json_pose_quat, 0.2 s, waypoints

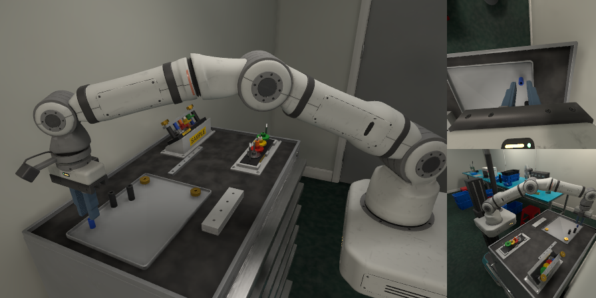R 688 369 48, 0 0 -100, 100 -3 0, 21. Base. Camera 207 726 457, 36 -81 -46, -92 -40 -2
{"arm": {"position": [0.688, 0.369, 0.048], "rotation": [0.001, 0.718, 0.696, 0.001], "gripper": 0.021}, "base": [0.000, 0.000, 0.000]}

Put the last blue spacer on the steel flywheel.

{"arm": {"position": [0.688, 0.369, 0.028], "rotation": [0.000, 0.717, 0.697, -0.001]}, "base": [0.001, 0.000, 0.000]}
